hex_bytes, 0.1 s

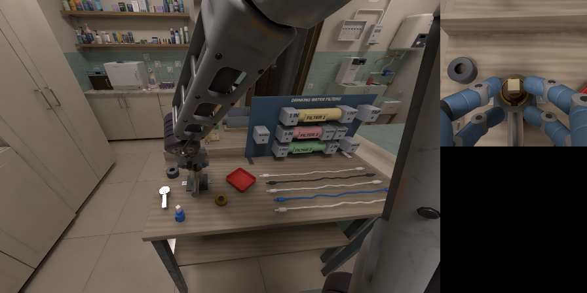R -98 359 427, -6 81 59, 99 0 10, 21, tips 18 -19 145, 18 18 144, -18 18 144, -18 -18 144. Camera 493, 0 56 83, 100 0 0

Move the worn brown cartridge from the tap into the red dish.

7EF801814800800800C72800800800800800800800800800800800800
